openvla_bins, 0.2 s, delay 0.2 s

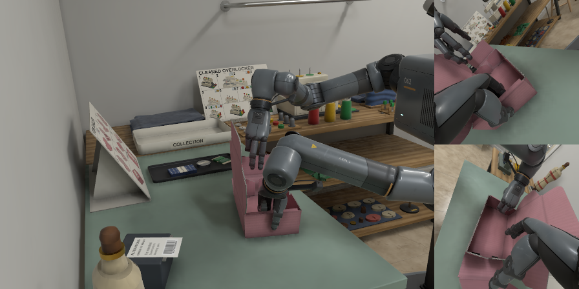R 131 30 1173, 0 82 57, -28 54 -79, 96, tips 17 -10 122, 29 101 125, 6 105 125, -13 40 66. L 148 207 1017, -5 95 30, 3 30 -95, 3, tips 19 -36 122, 24 -56 122, 6 -56 121, -14 -43 57. Base. Camera 581, -5 -94 -33

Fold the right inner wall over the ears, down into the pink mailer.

132 119 142 109 130 135 162 128 133 128 128 128 128 128 121 128 128 128 128 128 128 128 128 128 128 0 128 128 128 128 128 128 128 128 128 128 128 128 128 128 128
